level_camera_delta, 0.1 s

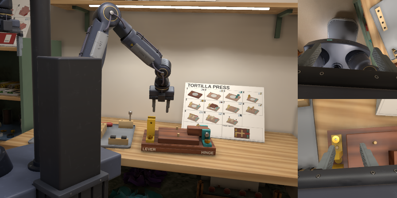R 68 275 1285, 1 90 44, 100 0 -3, 52. L -530 32 1021, 0 100 0, 61 0 79, 110. Base. Camera 436, 1 17 98, 100 -4 0

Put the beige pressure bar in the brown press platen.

R455500530491499501500 L500500500500500500500 B500500500
